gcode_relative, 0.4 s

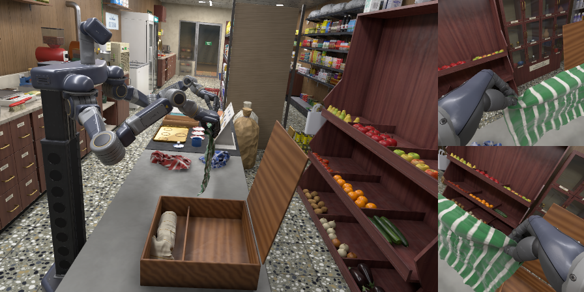R 609 -176 372, 22 31 -92, 93 20 30, 0, tips 15 39 125, 25 49 125, 3 47 125, -12 47 122, -28 49 109. L 608 207 373, 19 -53 -82, -94 13 -30, 0, tips 14 -43 126, 21 -52 126, 4 -51 127, -13 -47 122, -28 -49 109. Base. Camera 595 -1397 745, 4 94 -33, 100 -1 8

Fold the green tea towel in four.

T1 G91 G1 X43.4 Y1.5 Z-23.2 A-1.8 B-0.8 C-2.0 S0.0
T2 G91 G1 X43.9 Y1.3 Z-23.3 A0.6 B-0.4 C0.5 S0.3
